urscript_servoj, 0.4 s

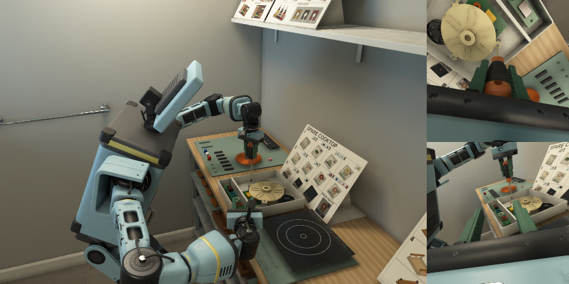R joints 99 74 -85 110 -2 53 -101, 442 -196 205, 1 100 -1, 100 -1 1, 50. L joints 128 39 -87 101 101 -98 -66, 496 179 195, 0 0 -100, -77 64 -1, 33. Torso joints 410. Base. Camera 395 -1115 855, -5 91 -42, 100 3 -4
servoj([1.7363, 1.2866, -1.4827, 1.9267, -0.0436, 0.9186, -1.7608]) # right
rq_move(138) # right
servoj([2.2390, 0.6797, -1.5121, 1.7682, 1.7669, -1.7173, -1.1572]) # left
rq_move(179) # left
set_torso([0.410])
set_base([0.000, 0.000, 0.0000])

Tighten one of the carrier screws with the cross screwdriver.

servoj([2.2829, 0.6711, -1.5720, 1.7540, 1.7932, -1.6865, -0.2399]) # left
rq_move(255) # left
